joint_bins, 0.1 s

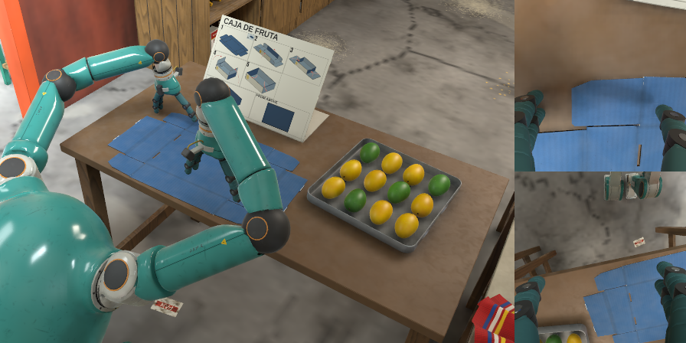R joints 168 80 -77 106 134 -115 -17, 392 -199 1005, 0 0 -100, 0 100 0, 126, tips 0 -75 146, 12 74 147, -12 74 147. L joints 137 70 -83 69 -79 89 -49, 686 276 829, 18 -8 -98, 19 -98 11, 126, tips 0 75 145, 12 -74 147, -12 -74 147. Torso joints 204. Base. Camera -274 -878 1839, 59 49 -64, 67 -75 5

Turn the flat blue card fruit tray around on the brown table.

126 128 127 129 127 129 128 255 128 128 128 128 128 128 128 128 128 122 128 134 128 125 128 128 255 128 128 128 128 128 128 128 128 128 130 128 128 128
